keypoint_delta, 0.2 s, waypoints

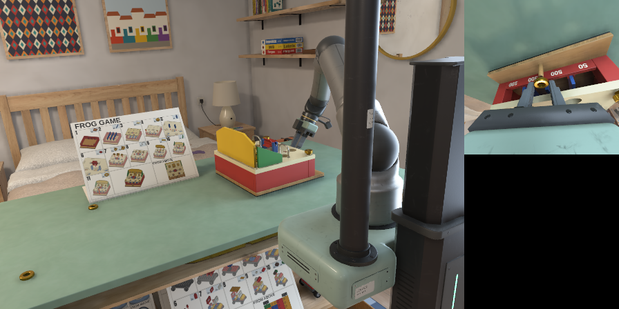R 223 419 1384, -48 87 -13, 25 0 -97, 31. Base. Camera 502, -2 29 96, 100 7 0

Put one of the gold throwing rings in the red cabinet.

R500505500504501490499501513
